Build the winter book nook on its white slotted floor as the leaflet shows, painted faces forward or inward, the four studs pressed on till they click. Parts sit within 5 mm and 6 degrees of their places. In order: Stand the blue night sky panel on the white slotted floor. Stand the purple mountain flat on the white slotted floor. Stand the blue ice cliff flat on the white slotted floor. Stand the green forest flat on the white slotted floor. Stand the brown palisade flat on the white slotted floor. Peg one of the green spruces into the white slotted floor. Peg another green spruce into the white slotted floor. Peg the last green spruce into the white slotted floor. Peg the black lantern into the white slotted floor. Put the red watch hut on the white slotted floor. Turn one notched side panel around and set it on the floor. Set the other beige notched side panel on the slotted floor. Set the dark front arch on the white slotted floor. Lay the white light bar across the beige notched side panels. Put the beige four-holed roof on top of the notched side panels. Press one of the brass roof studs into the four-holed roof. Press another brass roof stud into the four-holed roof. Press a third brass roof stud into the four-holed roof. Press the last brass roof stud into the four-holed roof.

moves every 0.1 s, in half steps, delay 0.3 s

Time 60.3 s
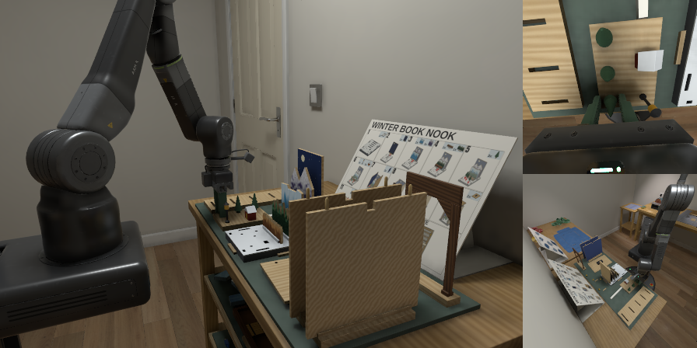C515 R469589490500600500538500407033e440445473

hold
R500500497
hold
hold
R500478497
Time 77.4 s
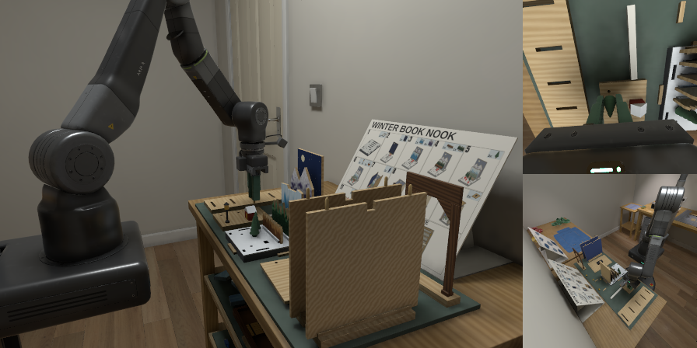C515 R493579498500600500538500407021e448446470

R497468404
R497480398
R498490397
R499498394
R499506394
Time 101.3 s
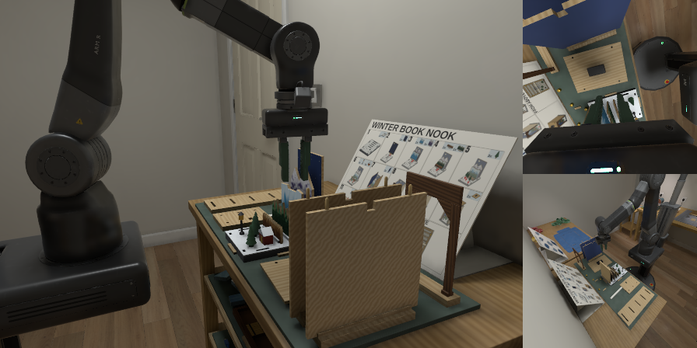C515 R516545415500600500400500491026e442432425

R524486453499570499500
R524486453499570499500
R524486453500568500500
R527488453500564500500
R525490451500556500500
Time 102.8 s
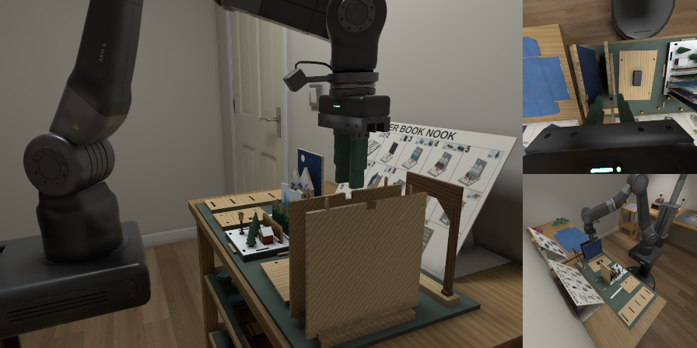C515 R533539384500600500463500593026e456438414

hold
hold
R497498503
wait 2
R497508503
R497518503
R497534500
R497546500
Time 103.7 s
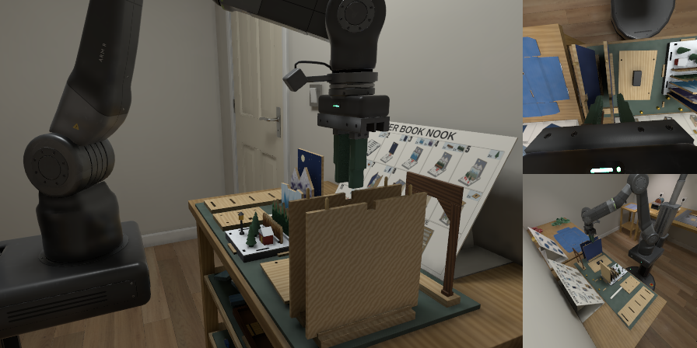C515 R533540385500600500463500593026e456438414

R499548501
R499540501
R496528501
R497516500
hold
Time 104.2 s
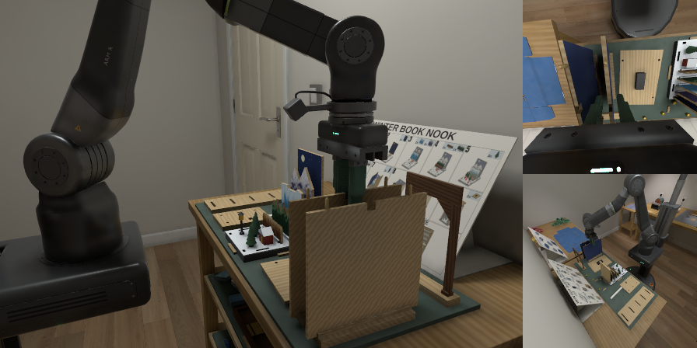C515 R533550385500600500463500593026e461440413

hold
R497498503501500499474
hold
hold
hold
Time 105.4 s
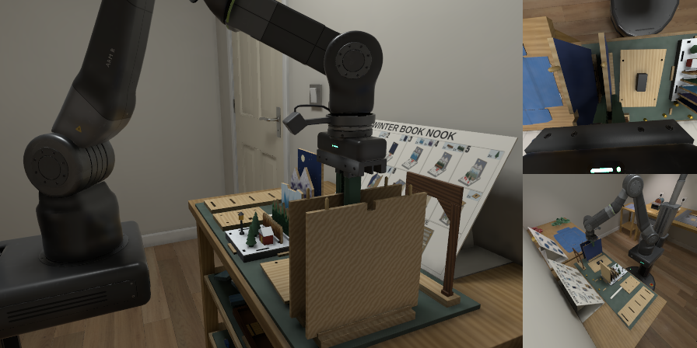C515 R533554385500600500463500593006e463441413

R503442547500486500500
R508454575500470500500
R510470595500454500500
R511486602500440500500
R513494601500432500500
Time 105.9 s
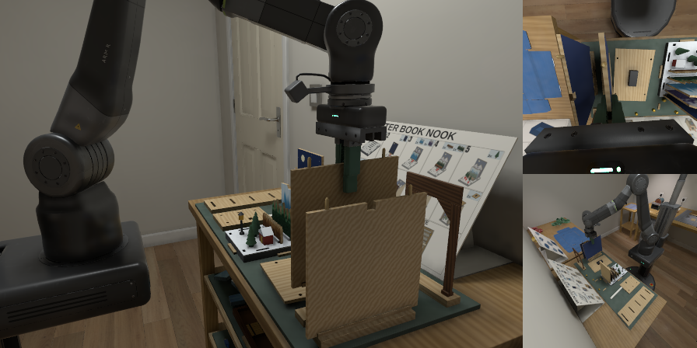C515 R534542391500600500456500590006e457438416

R512500599501430499500
R510504598501430499500
R510506598500430500500
R510506598500428500500
R510506598500428500500
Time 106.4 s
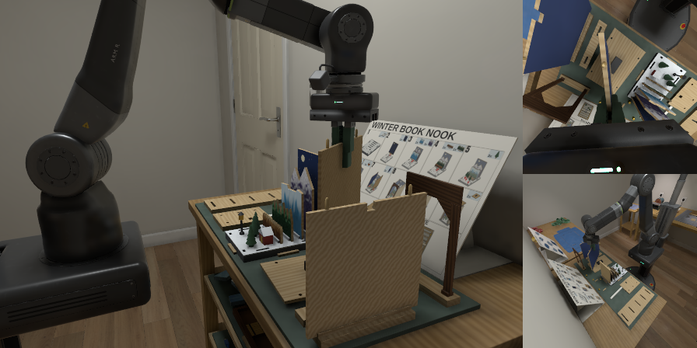C515 R537540419500600500413500549006e456437426

R510506598501430499500
R510506598503430500500
R510506598501430501500
R509506596500428500500
R505508598500428500500
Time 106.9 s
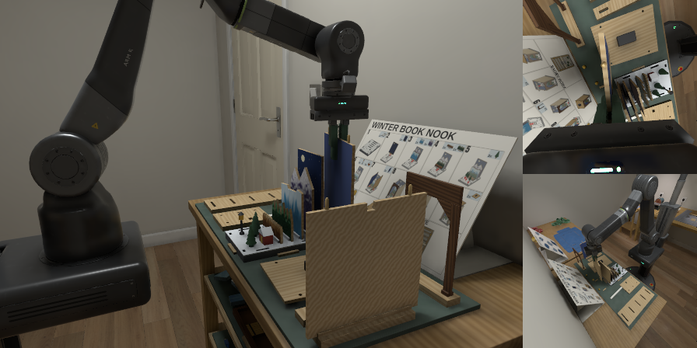C515 R540542445500600500401500484006e458439436

R495506596501430499500
R485508594501430499500
R465506583500430500500
R443506565500432500500
R423502532501432501500
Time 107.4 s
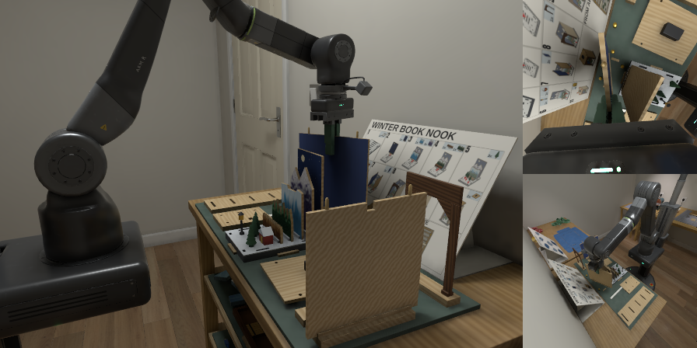C515 R541545472500600500433500426006e462444448

R408500502501430501500
R404500478501430501500
R406498465500432500500
R411498458500442500500
R416500455499454501500
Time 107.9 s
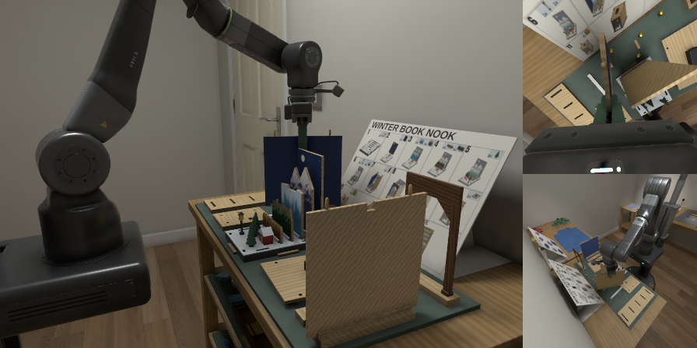C515 R523546482500600500493500400006e452440452

R433502456499470501500
R450504459499484501500
R473504468500492500500
R489502477
R497500489
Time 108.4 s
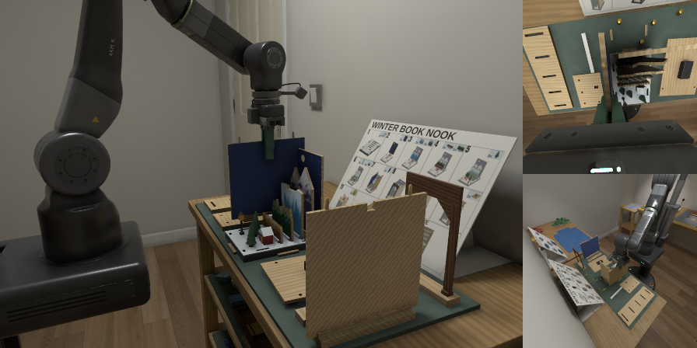C515 R502547471500600500535500406006e436432442

R499500496
hold
hold
hold
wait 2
R500498497
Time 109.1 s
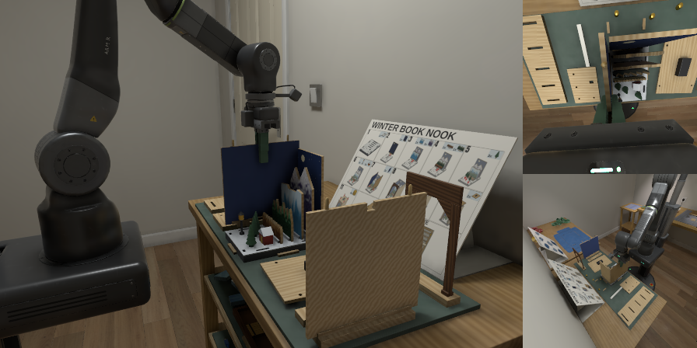C515 R499548467500600500537500407006e433430439

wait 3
R500502497
R500506497
R500508497
R499508496
R499508496
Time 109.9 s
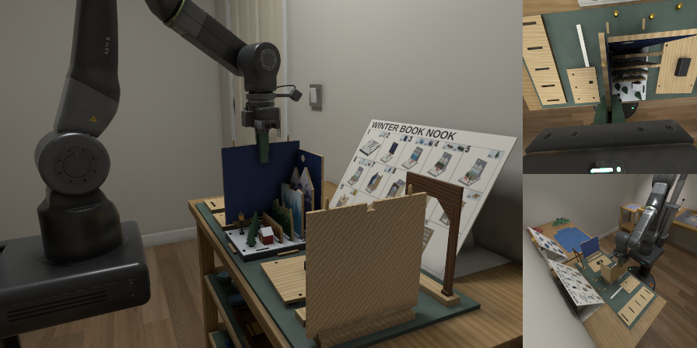C515 R500548466500600500537500407006e433431439

R499510499
R499510499
R499510499
R499508499
hold
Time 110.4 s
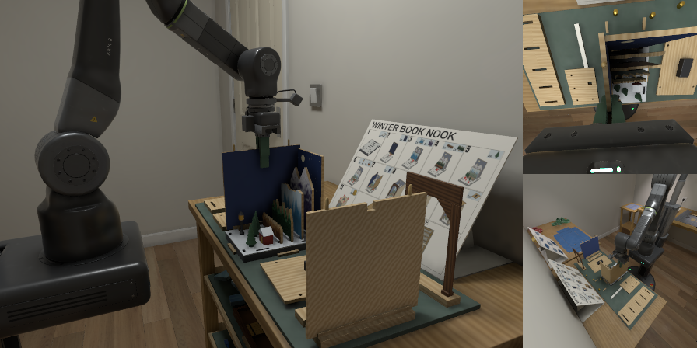C515 R500551466500600500537500407006e435431440

hold
hold
R499498499
hold
hold
hold
R499498499500500500516
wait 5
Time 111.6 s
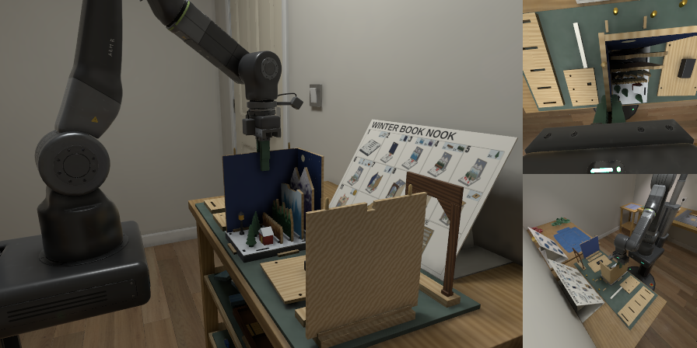C515 R500552466500600500537500407006e436432441

R499496499
R497486500
R497468500
R497442500
R502426493
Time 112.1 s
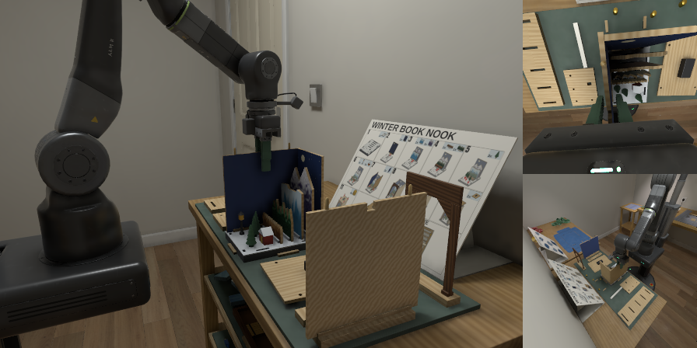C515 R500552466500600500537500407022e436431441

R508430476
R517446454
R527462427
R533476410
R538488403
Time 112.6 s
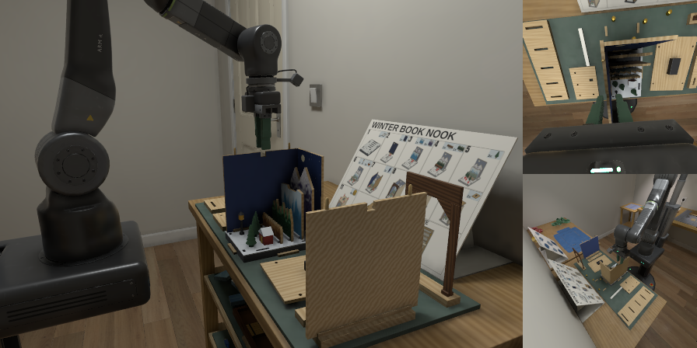C515 R501537464500600500538500407022e428429435

R537496402499500501504
R539502402
R539504402499500499500
R537506402
R537508402
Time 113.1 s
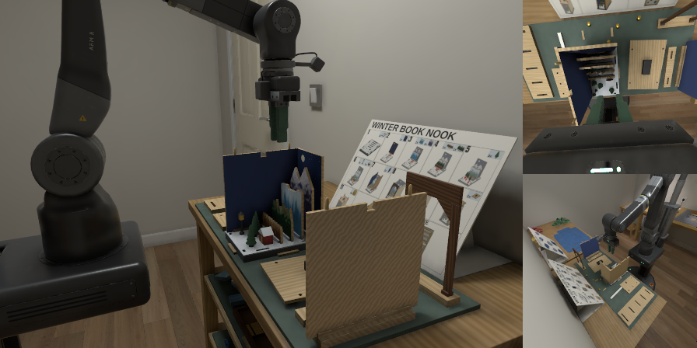C515 R510531441499600501538501407022e430429429

R537510402
R539508402
R538508403
R538508403
R537508402
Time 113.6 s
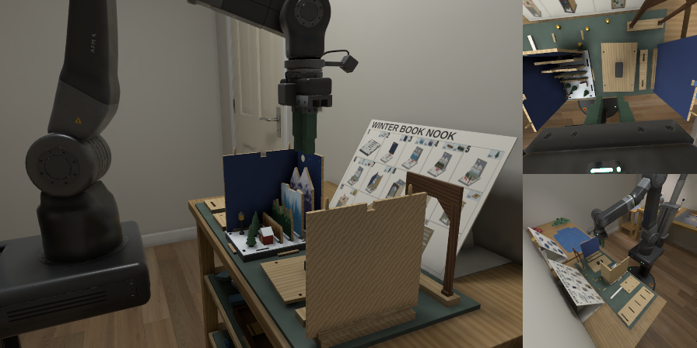C515 R520533415500600501538501407026e440431424

R535510406
R533510413
R529510423
R523512437
R517512454
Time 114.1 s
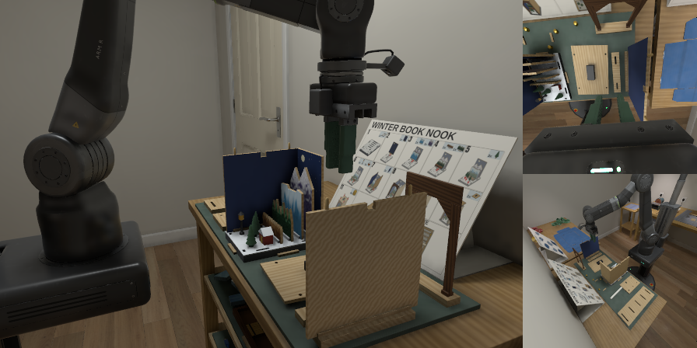C515 R531536388500600501538501407026e453436416

R509510472
R503506486
hold
hold
hold
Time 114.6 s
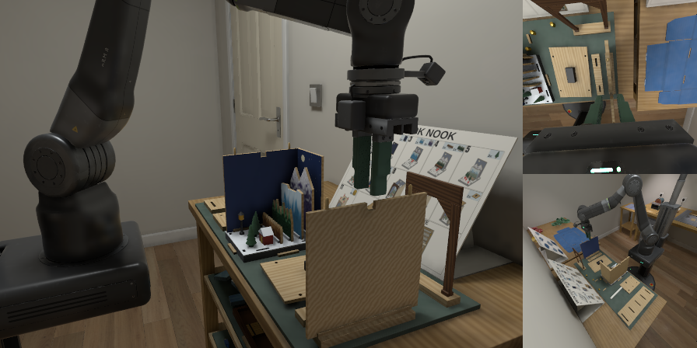C515 R538539373500600501538501407026e462441409

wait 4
R497498503
R496498504
hold
hold
hold
R499508501
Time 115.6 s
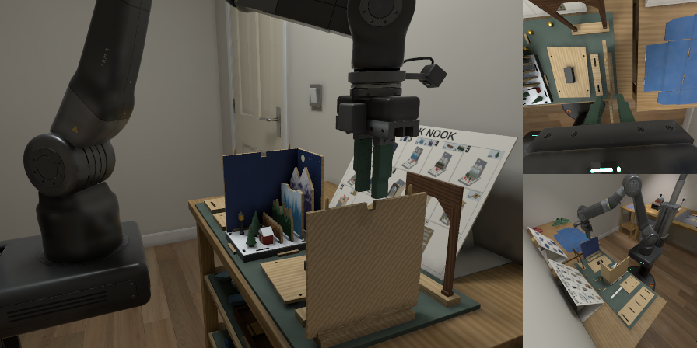C515 R538539373500600500538500407026e462441408

R499518501
R496534501
R496546501
R499546501
R499540501
R499526501
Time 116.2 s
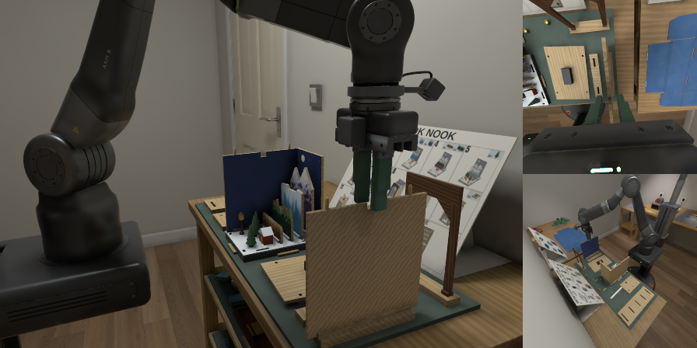C515 R538545373500600500538500407026e463442408

R496516501
hold
hold
R499498501
R499498501500500500474
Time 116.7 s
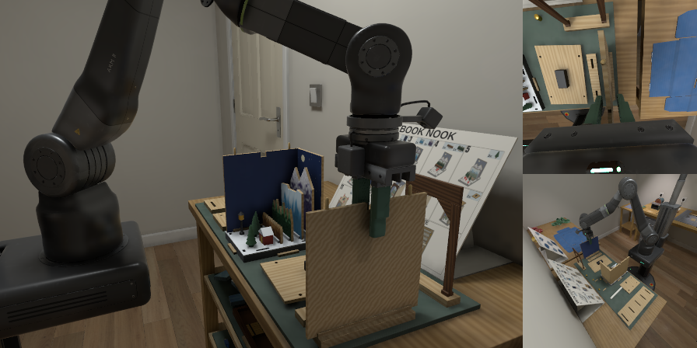C515 R538554373500600500538500407026e467445407

hold
hold
hold
hold
hold
hold
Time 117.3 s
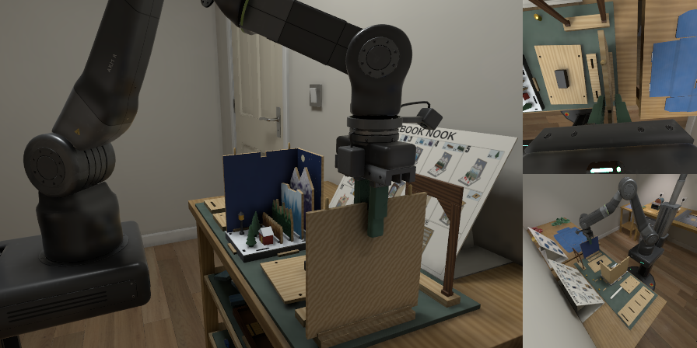C515 R538554373500600500538500407008e468445407

hold
R497478500
R496456504
R488450522
R480456546
R471466571
R464478590
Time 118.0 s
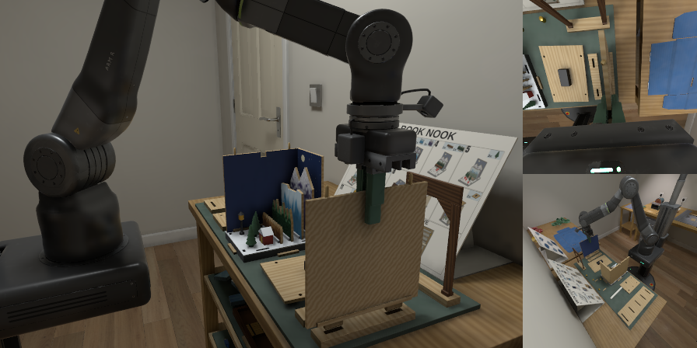C515 R537548373500600500537500407006e466444408

R459488599
R458492601
R458494601
R458496601
R458500601
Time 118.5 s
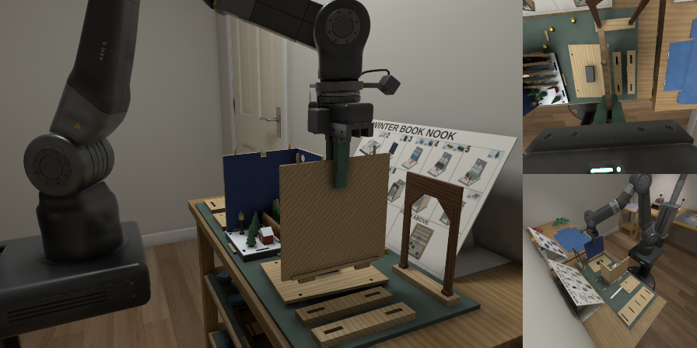C515 R529542395500600500538500407006e454436417

R459504599
R461508595
R465510588
R471514571
R479518553
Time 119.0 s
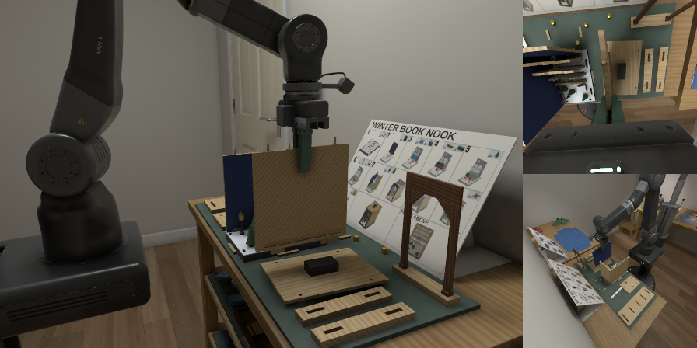C515 R518543422500600500537500407006e442432426

R485516534
R491512517
R496506507
hold
hold
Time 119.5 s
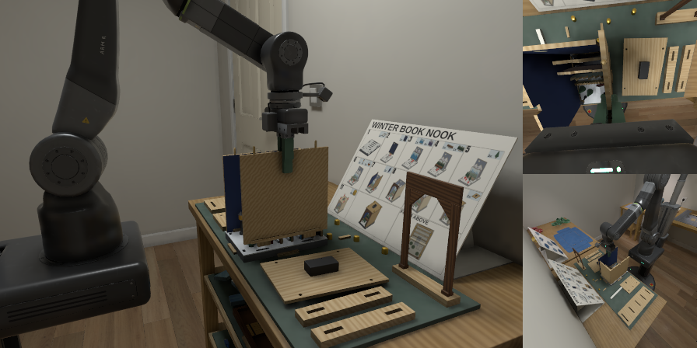C515 R512547437500600500537500407006e439431431

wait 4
R499498499
hold
hold
hold
R500502500
R499506501
R497508503
R497508503
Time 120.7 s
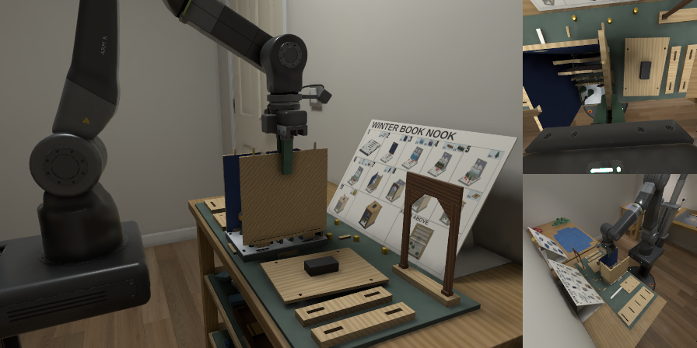C515 R512548437500600500537500407006e439431432

R497510500
R499510499
R500510500
R500508500
R500508500
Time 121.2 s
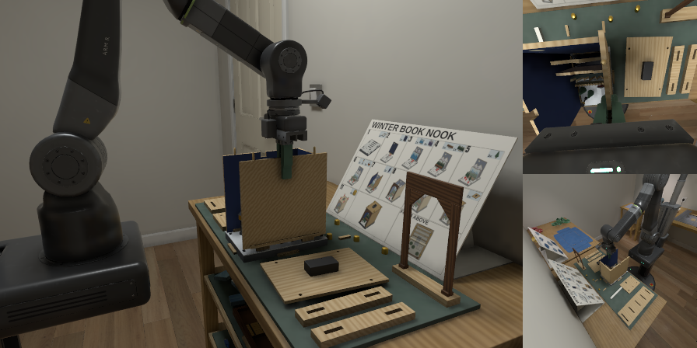C515 R511551438499600500537500407006e441432432

hold
R499498499
R500498500
hold
hold
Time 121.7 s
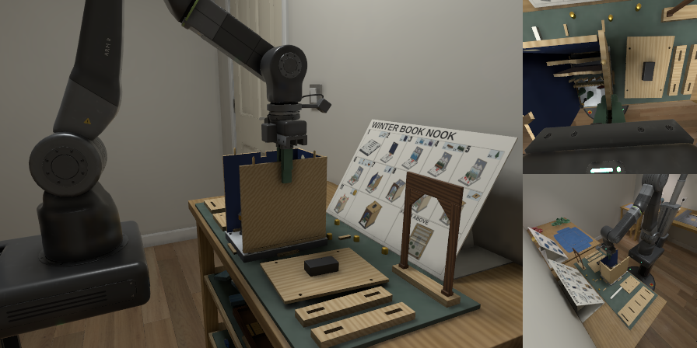C515 R511552438499600500538501407006e443432433

hold
hold
R500500500500500500516
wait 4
R497498500
hold
R497488500
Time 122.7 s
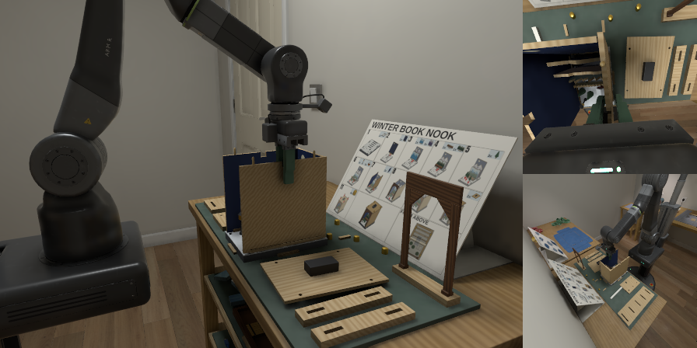C515 R512552438499600500537501407022e443432433

R499474499
R499448499
R499428499
R512428492500508500500
R527440482500516500500
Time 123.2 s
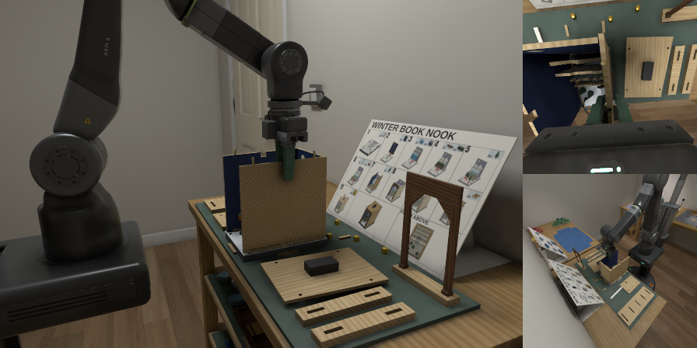C515 R512550438499600500537500407022e441432432

R548458469500534500500
R565472458500552500500
R576486452500562500500
R579496450500566500504
R579502450499566499500
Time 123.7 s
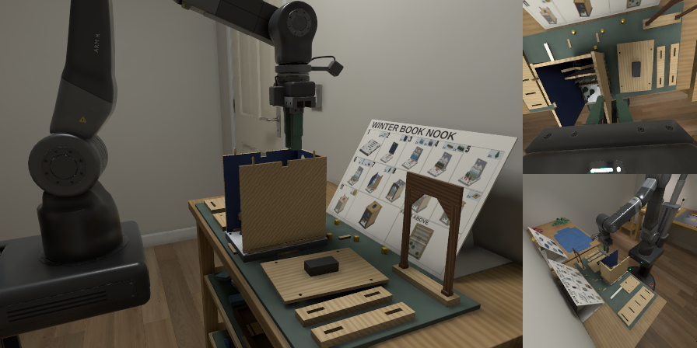C515 R517533434500600500524501403022e437430429

R579506450499566499500
R578508448500566500500
R578510448500566500500
R576510450499568499500
R576510452499566499500
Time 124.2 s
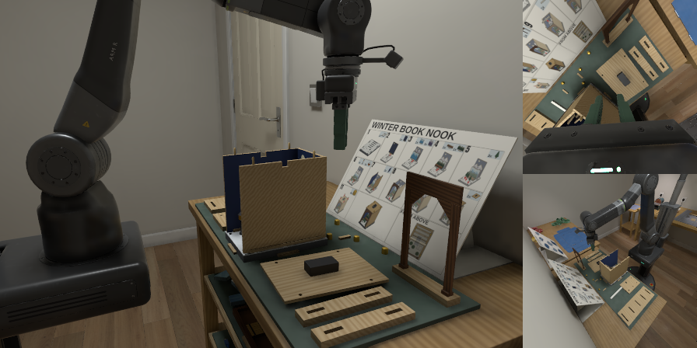C515 R539532421500600500465500407026e455437427

R572512454499560499500
R566514456499554499500
R555512465499540499500
R543512473499522499500
R527510482501510499500
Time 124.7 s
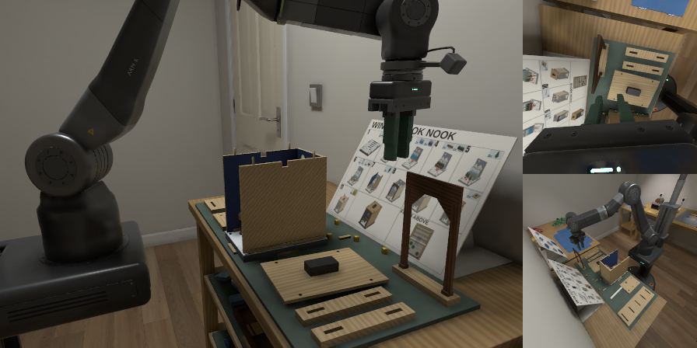C515 R561536407499600500417500444026e474448422

R513508490
R504504496
R500500500499500499500
hold
hold
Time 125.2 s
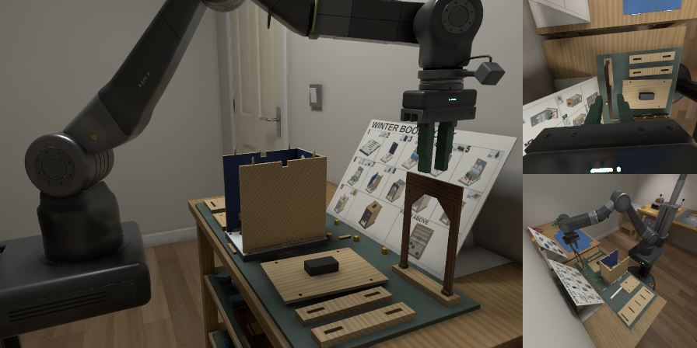C515 R572539400499600501407500463026e484457419

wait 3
R497498503
hold
hold
R496496501
hold
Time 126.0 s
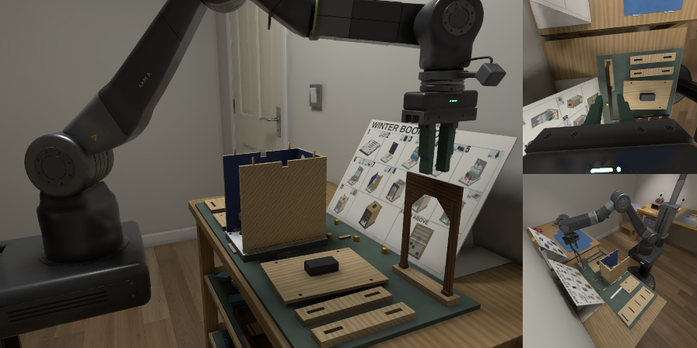C515 R572540400500600500407500463026e484457419

R496500501
R499510501
R499522501
R496538501
R496548501
R497540500
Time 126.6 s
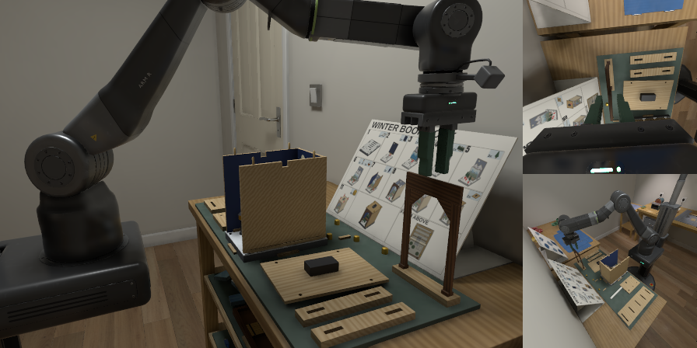C515 R572541400500600500407500463026e484457419

R499524501
R497510503
hold
R497498500
R497498500500500500474
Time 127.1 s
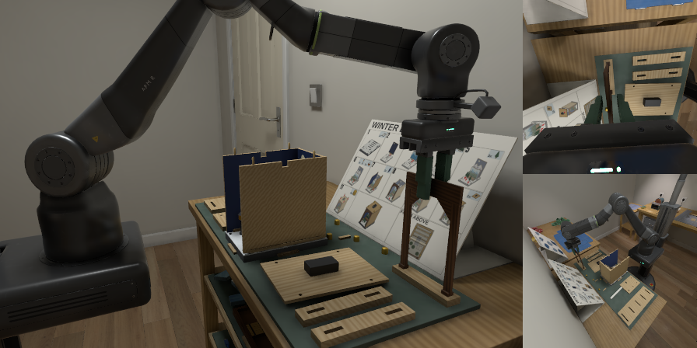C515 R572551400500600500407500463026e487460419

hold
hold
hold
hold
hold
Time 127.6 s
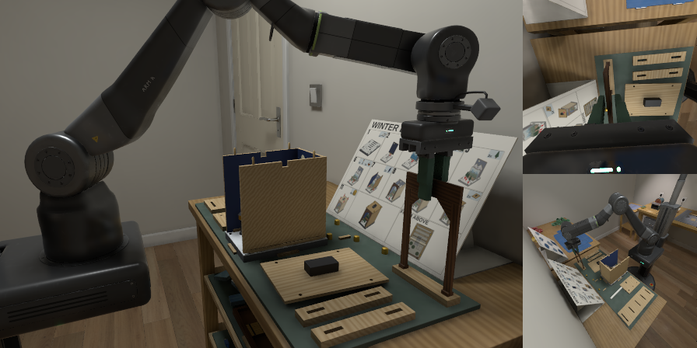C515 R572551400500600500407500463007e487460419

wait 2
R497476500
R494456500
R475446497
R451448492
R422452491
R404460495500502500500
